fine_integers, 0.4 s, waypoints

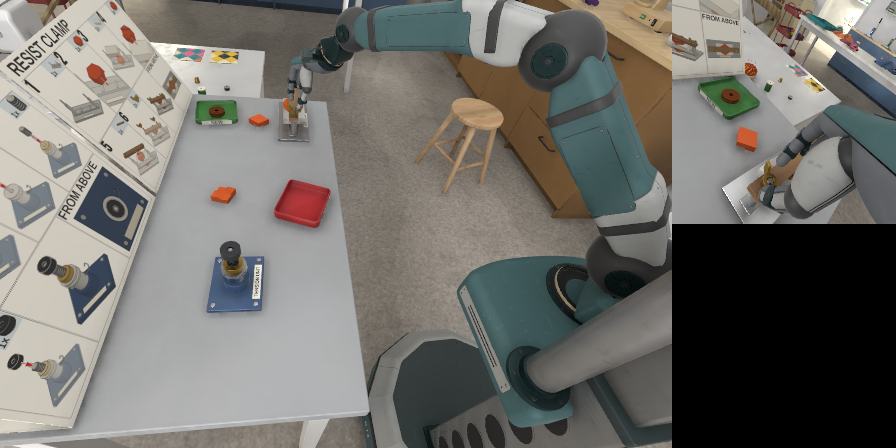R 608 488 110, -8 23 -97, 93 37 1, 16, tips 15 26 124, 15 68 126, 7 44 64. Base. Camera -155 545 539, 63 -18 -75, -14 -98 11
60833,48815,11032,-16459,-24281,-2189,1555,1538,2553,12425,1511,6824,12573,678,4391,6404,0,0,0

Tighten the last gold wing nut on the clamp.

57690,48388,11518,-12829,-28697,30,2460,1541,1922,12415,1537,7395,12568,607,4320,7462,-16,0,3
